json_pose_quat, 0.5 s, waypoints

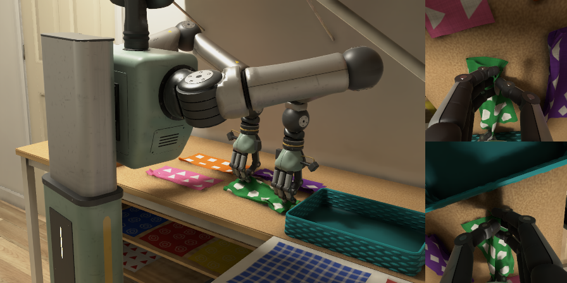R 424 -228 828, -3 0 -100, -100 5 3, 0, tips 0 -5 143, 23 1 144, 0 12 148, -23 2 144. L 451 -32 827, -4 1 -100, 99 -13 -4, 0, tips 0 7 142, 23 -3 144, 0 -10 147, -23 -4 144. Base. Camera -648 -1022 1373, 66 69 -28, 73 -69 3
{"right": {"position": [0.424, -0.228, 0.828], "rotation": [0.013, 0.688, -0.725, -0.010], "gripper": 0.000, "thumb": [0.000, -0.005, 0.143], "index": [0.023, 0.001, 0.144], "middle": [0.000, 0.012, 0.148], "ring": [-0.023, 0.002, 0.144]}, "left": {"position": [0.451, -0.032, 0.827], "rotation": [0.016, -0.751, -0.660, 0.011], "gripper": 0.000, "thumb": [0.000, 0.007, 0.142], "index": [0.023, -0.003, 0.144], "middle": [0.000, -0.010, 0.147], "ring": [-0.023, -0.004, 0.144]}, "base": [0.000, 0.000, 0.000]}

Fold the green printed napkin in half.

{"right": {"position": [0.425, -0.226, 0.835], "rotation": [0.009, 0.689, -0.725, -0.008], "thumb": [0.000, 0.002, 0.139], "index": [0.023, 0.000, 0.144], "middle": [0.000, 0.001, 0.144], "ring": [-0.023, 0.001, 0.144]}, "left": {"position": [0.446, -0.029, 0.836], "rotation": [0.012, -0.742, -0.670, 0.007], "thumb": [0.000, -0.001, 0.140], "middle": [0.000, -0.003, 0.144], "ring": [-0.023, -0.002, 0.144]}, "base": [0.000, 0.000, -0.001]}
